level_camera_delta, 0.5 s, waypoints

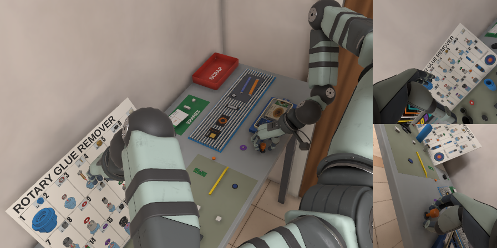R 161 861 711, -8 99 10, -98 -9 16, 23, tips 12 22 105, 20 57 105, 5 57 105, -8 34 55. L -197 555 391, 0 100 0, 84 0 -54, 81, tips 13 10 103, 18 -89 104, 3 -89 105, -11 -90 102. Base. Camera 879, -8 71 70, 99 11 0

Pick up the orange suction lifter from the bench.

R501504500501500500494t501505500i500496500m500496500r500500500 L500500500500500500500 B500500500
